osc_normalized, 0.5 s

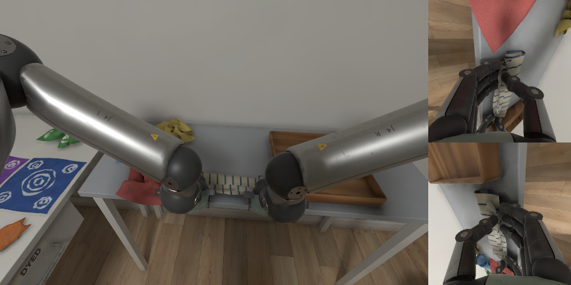R 516 -92 29, 62 5 -78, -79 5 -62, 5, tips 0 -11 144, 23 8 147, 0 12 147, -23 6 147. L 516 81 30, 62 -6 -79, 79 3 61, 5, tips 0 12 145, 23 -5 146, 0 -11 148, -23 -9 147. Base. Camera 139 7 551, 75 7 -65, 9 -100 0

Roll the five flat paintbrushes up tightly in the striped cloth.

[-0.011, -0.001, 0.011, 0.000, 0.000, 0.000, -0.17, 0.000, -0.103, -0.002, 0.000, 0.142, -0.010, 0.000, 0.148, -0.009, 0.000, 0.134, -0.012, -0.011, 0.002, 0.010, 0.000, 0.000, 0.000, -0.18, 0.000, 0.105, -0.002, 0.000, -0.146, -0.015, 0.000, -0.136, -0.014, 0.000, -0.126, -0.013, 0.000, 0.000, 0.000]
